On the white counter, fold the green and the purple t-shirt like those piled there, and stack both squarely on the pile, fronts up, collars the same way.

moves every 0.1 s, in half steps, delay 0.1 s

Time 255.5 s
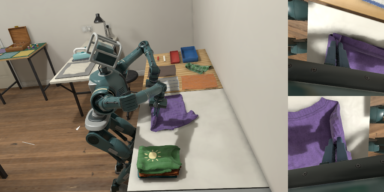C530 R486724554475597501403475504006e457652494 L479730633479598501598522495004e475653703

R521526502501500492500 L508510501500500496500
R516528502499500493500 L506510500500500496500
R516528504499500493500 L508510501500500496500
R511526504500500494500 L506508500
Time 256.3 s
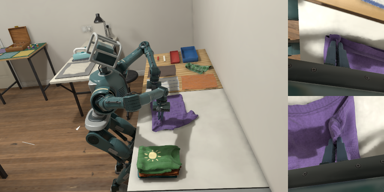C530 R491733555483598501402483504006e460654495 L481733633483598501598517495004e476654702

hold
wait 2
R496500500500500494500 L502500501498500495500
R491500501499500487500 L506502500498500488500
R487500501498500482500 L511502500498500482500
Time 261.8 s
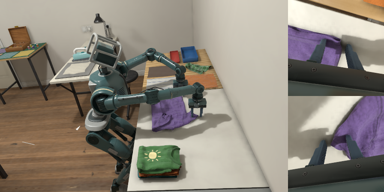C530 R552738559493600500400493505046e485673536 L534737631491600500600509495046e488664683

R500502500
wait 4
R502502501
hold
hold
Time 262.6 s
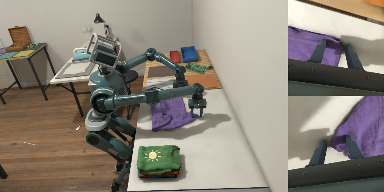C530 R552738559493600500400493505046e485673536 L534737631492600500600508495045e488664683

hold
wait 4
R500504500500500500497 L497506501500500500496
R498504499500500500494 L497506501500500500492
R496504499 L494504500501500503500
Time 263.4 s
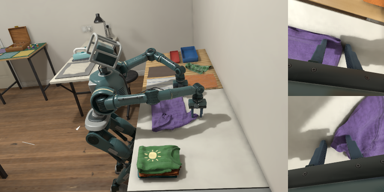C530 R552738559493600500400493505040e485673535 L534737631493600500600507495038e488664683

R496504499500500500495 L494504500500500504493
R496504500 L493504501
R496504499500500500494 L493504501499500502496
R496504499 L491504501
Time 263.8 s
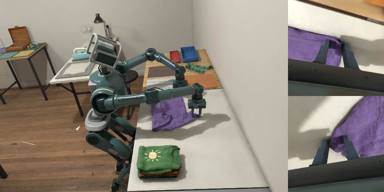C530 R551738559493600500400493504030e485673534 L533737631492600500600508495028e487664684

R496504499500500500495 L491504501501500503495
R494504500 L491504501
R494504500500500500496e499490493 L494504500499500502495
R494504500 L493504501
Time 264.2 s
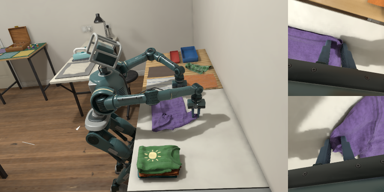C530 R550738559492600501400492504021e485671532 L532737631492600500600508495019e487663684

R496504499498500499495 L493504501500500500496
R494504500 L491504501
R494506500500500500495 L494504500502500501496
R494506500 L494504500
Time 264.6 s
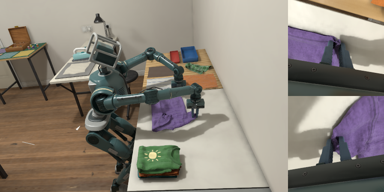C530 R549738559493600500400493504011e484670531 L530737631492600500600508495011e487663685

R494506498500500500495 L496504500499500502494
R494504500500500500495 L493504501499500502494
R494506500 L493504501
hold
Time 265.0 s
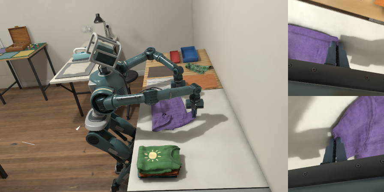C530 R548738559493600501400493504004e484669529 L529737631491600500599509495004e487663686

hold
hold
R492486499 L497498501
R483466500498500499500 L496492500501500498500
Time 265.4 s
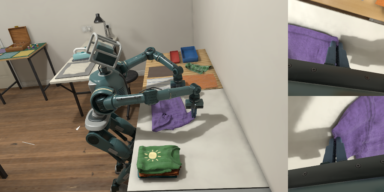C530 R547737559493600501400493504004e483668528 L529737631491600500599509495003e487663686

R478444500499502497500 L493484501500500496500
R474436500500500496500 L493478501
R470438501 L494478500499498497500
R465444501500500496500 L492480499500500496500e491480505
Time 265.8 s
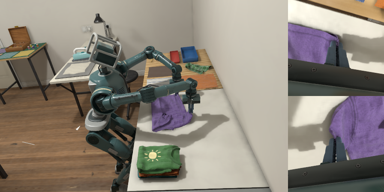C530 R541725559496600500400496504004e479660522 L527733631494600500600506495003e485660688

R459454501 L487482499500500496500
R454466501500500496500e469462464 L485486500500500496500
R449472499500500494500 L484488502500500494500
R442476499501500492500 L480490501500500494500
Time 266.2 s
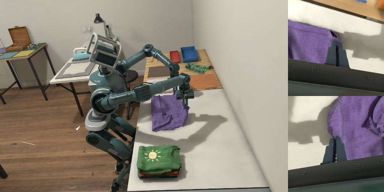C530 R532717560500600500400500505004e473652514 L524730631498600500600502495003e483656690

R440482500499500491500 L478492500500500494500
R441488502499500491500 L480496501500500494500
R444498501500500494500 L482498502499500493500
R445508502500500494500 L485502500499500493500
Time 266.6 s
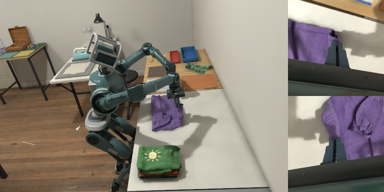C530 R520714560506600500400506505004e465647505 L520728631503600500600497495003e481654694

R445516502500500496500 L485504500500500496500
R447520503500500496500e477492478 L485506500500500496500
R452524500500500496500e480492481 L485508500500500494500
R458524503500500494500 L487508501500500494500
